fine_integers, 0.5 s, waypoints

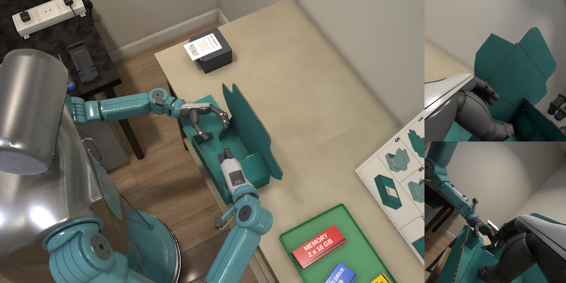R 457 -93 128, 9 49 -86, 16 85 50, 49, tips 16 14 124, 21 78 125, 4 78 125. L 492 60 77, 3 -100 -8, -99 -2 -11, 53, tips 18 -15 124, 21 -83 125, 6 -83 125. Base. Camera 267 -524 1209, 16 44 -89, 90 -44 -6
45708,-9306,12817,2793,29746,8030,4856,1552,1446,12434,2121,7777,12500,404,7829,12477,49163,6010,7653,12397,-13417,12714,5306,1792,-1475,12432,2136,-8277,12549,586,-8286,12478,0,0,0

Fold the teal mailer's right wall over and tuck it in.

45799,-9574,12617,2800,29724,8109,4568,1549,1754,12410,2119,7794,12502,412,7783,12476,49129,6017,7243,12446,-13389,12654,5702,1510,-1128,12421,2132,-8323,12558,385,-8398,12576,-9,-6,2
